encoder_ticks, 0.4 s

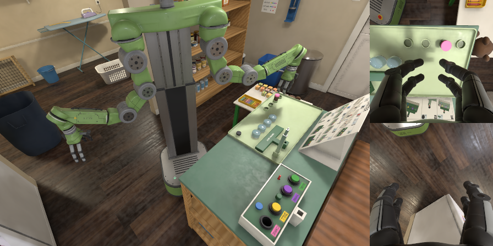R joints 75 -6 45 79 106 164 37, 188 -583 107, 0 0 -100, 100 -10 0, 126, tips 18 -74 147, 18 74 147, -18 74 147, -18 -74 147. L joints 91 18 45 50 121 147 -30, 77 710 146, 1 0 -100, -49 87 -1, 30, tips 19 23 147, 18 -24 147, -18 -23 147, -18 23 147. Torso joints 696. Base. Camera 927 -115 853, -72 11 -69, 22 97 -8
2896,1977,2559,2951,3250,3918,2466,126,18,-74,147,18,74,147,-18,74,147,-18,-74,147,3078,2250,2555,2615,3425,3721,1705,30,19,23,147,18,-24,147,-18,-23,147,-18,23,147,696,0,0,2048

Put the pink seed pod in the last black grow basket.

2895,1978,2557,2951,3250,3917,2467,126,18,-74,147,18,74,147,-18,74,147,-18,-74,147,3145,2322,2425,2608,3524,3584,1739,31,19,23,147,18,-23,147,-18,-23,147,-18,23,147,696,0,0,2048
